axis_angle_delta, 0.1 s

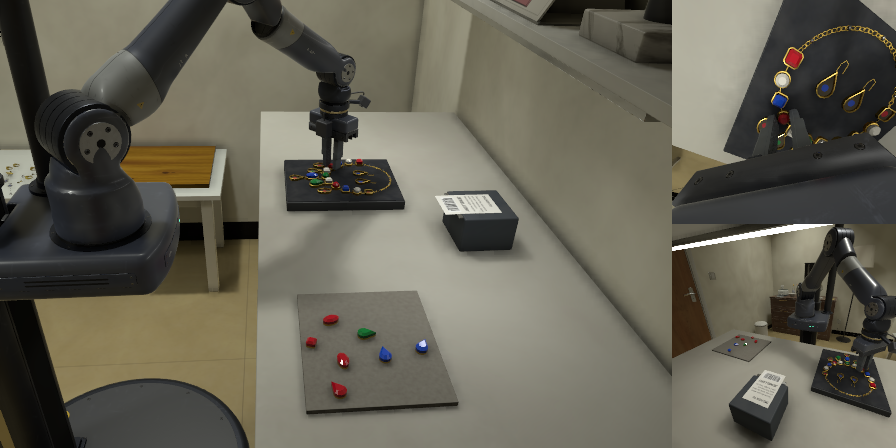R 503 347 864, 0 0 -100, 70 -72 0, 19. Base. Camera 335 -870 1428, 13 85 -51, 99 -12 4

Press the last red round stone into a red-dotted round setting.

position: 0.0 0.0 0.0; gripper: 2.7
base: 0.0 0.0 0.0
